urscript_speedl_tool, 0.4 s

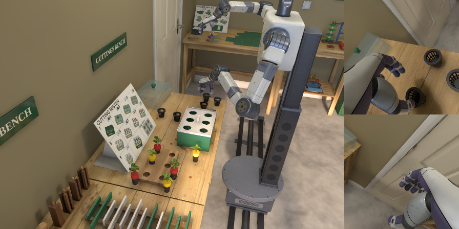R 264 590 2015, 0 100 0, -97 0 26, 65, tips 15 7 125, 21 87 125, 4 87 125, -12 88 122, -27 88 109. L 240 851 1591, -1 100 0, 65 1 -76, 58, tips 15 -10 124, 23 -83 125, 6 -83 126, -10 -40 66, -21 -39 59. Base. Camera 1771, 1 54 84, 100 -2 0

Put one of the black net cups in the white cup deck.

speedl(in_tool([0.000, 0.000, 0.000, 0.00, 0.00, 0.00]), a=5) # right
rq_move(82) # right
set_thumb([0.000, 0.000, 0.000]) # right
set_index([0.000, 0.000, 0.000]) # right
set_middle([0.000, 0.000, 0.000]) # right
set_ring([0.000, 0.000, 0.000]) # right
set_little([0.000, 0.000, 0.000]) # right
speedl(in_tool([0.168, -0.126, 0.047, 0.00, 0.01, 0.38]), a=5) # left
rq_move(102) # left
set_thumb([0.000, 0.000, 0.000]) # left
set_index([0.000, 0.000, 0.000]) # left
set_middle([0.000, 0.000, 0.000]) # left
set_ring([0.000, 0.000, 0.000]) # left
set_little([0.000, 0.000, 0.000]) # left
set_base([0.000, 0.000, 0.000])
